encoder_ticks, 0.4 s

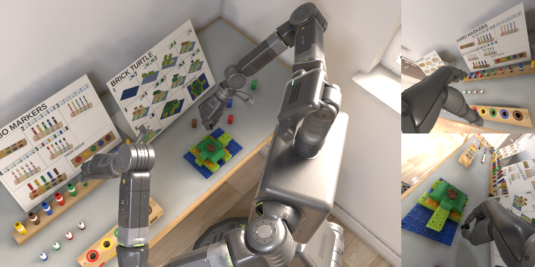R joints 64 82 -107 116 90 -19 -37, 296 -302 58, 0 0 -100, 55 84 0, 2, tips 15 35 124, 16 60 125, 6 44 67, -10 40 59, -21 40 54. L joints 65 33 -48 117 45 -107 57, 470 135 336, 0 0 -100, -100 0 0, 96, tips 15 12 123, 21 -106 124, 4 -106 125, -13 -107 122, -28 -104 102. Torso joints 373. Base. Camera 92 596 1455, 14 -51 -85, -95 -32 4
2771,2986,826,3366,3077,1831,1629,2,15,35,124,16,60,125,6,44,67,-10,40,59,-21,40,54,2792,2423,1503,3374,2558,828,2696,96,15,12,123,21,-106,124,4,-106,125,-13,-107,122,-28,-104,102,373,0,0,2048

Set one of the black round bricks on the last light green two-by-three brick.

2765,3042,839,3469,3113,1761,1490,0,17,46,121,18,49,121,6,44,64,-10,41,57,-21,41,52,2792,2423,1503,3373,2558,829,2695,96,15,12,123,21,-106,124,4,-106,125,-13,-107,122,-28,-104,102,373,0,0,2048
